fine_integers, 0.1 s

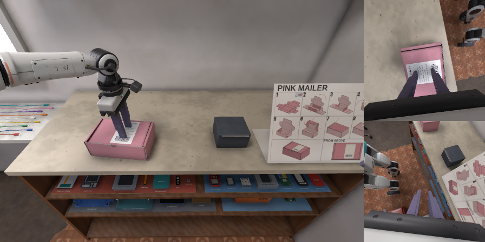R 441 -311 220, 10 40 -91, 97 -24 0, 22. L 562 332 86, 4 0 -100, -99 -12 -4, 44. Base. Camera 152 19 527, 74 18 -65, 23 -97 0
44089,-31064,22016,-22403,-17465,-4905,2210,56161,33178,8619,-23321,20640,-470,4393,0,0,0

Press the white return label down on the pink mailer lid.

44142,-31039,21949,-22394,-17490,-4914,2210,56192,33289,8468,-23315,20629,-463,4418,5,0,0
